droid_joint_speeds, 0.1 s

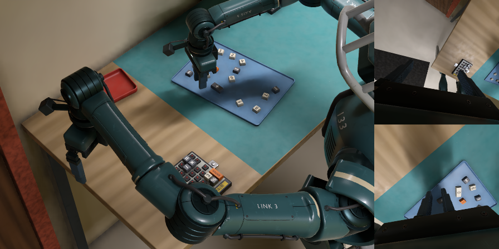R joints 95 25 -104 74 -82 79 -3, 551 -138 70, 0 1 -100, 78 -63 0, 23. L joints 120 43 -103 64 -73 106 -159, 536 339 307, 0 0 -100, 0 -100 0, 110. Torso joints 386. Base. Camera 0 896 1340, 31 -54 -78, -88 -48 -2

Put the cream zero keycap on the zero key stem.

[-0.12, 0.18, -0.01, -0.28, -0.01, -0.05, -0.19, 0.79, 0.00, 0.00, 0.00, 0.00, 0.00, 0.00, 0.00, 0.00, 0.000, 0.000, 0.000, 0.00]
